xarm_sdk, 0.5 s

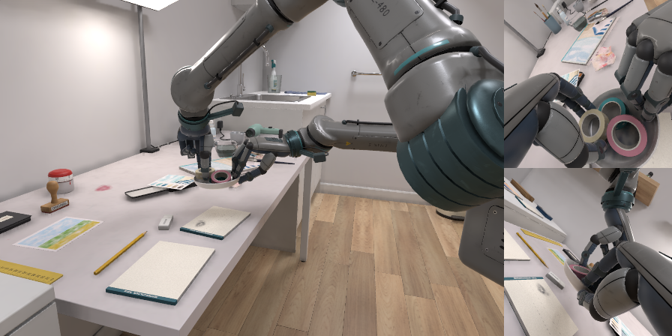R 583 264 102, 13 57 -81, 11 80 58, 0, tips 16 43 120, 21 57 122, 3 54 123, -13 58 119, -28 54 107. L 618 337 117, 0 -5 -100, -99 17 0, 40, tips 15 -17 122, 24 -71 123, 6 -71 123, -8 -29 64, -17 -31 57. Camera -156 503 340, 91 -33 -27, -34 -94 1
right.set_servo_cartesian([582.9, 263.7, 102.2, 144.3, 2.4, 170.2])
right.set_gripper_position(0)
right.move_thumb(15.5, 42.6, 120.4)
right.move_index(20.5, 56.8, 121.5)
right.move_middle(3.5, 53.9, 122.7)
right.move_ring(-12.6, 57.9, 119.2)
right.move_little(-27.7, 53.7, 107.0)
left.set_servo_cartesian([617.8, 337.5, 116.8, -179.7, -2.8, -99.9])
left.set_gripper_position(361)
left.move_thumb(14.8, -16.8, 121.6)
left.move_index(23.7, -71.4, 122.8)
left.move_middle(5.9, -71.3, 122.7)
left.move_ring(-7.6, -28.9, 64.5)
left.move_little(-17.0, -30.8, 56.9)

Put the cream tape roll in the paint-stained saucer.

right.set_servo_cartesian([582.7, 263.5, 102.9, 144.1, 2.5, 170.2])
right.move_thumb(17.2, 63.4, 109.5)
right.move_index(20.2, 45.1, 117.9)
right.move_middle(4.5, 45.5, 118.6)
right.move_ring(-12.4, 55.4, 118.4)
right.move_little(-27.5, 54.1, 107.3)
left.set_servo_cartesian([618.0, 337.4, 116.0, -179.7, -2.8, -99.9])
left.set_gripper_position(501)
left.move_thumb(15.3, -11.9, 121.7)
left.move_index(23.9, -80.8, 122.9)
left.move_middle(5.9, -81.8, 122.8)
left.move_ring(-7.9, -29.3, 70.5)
left.move_little(-17.1, -30.8, 61.4)
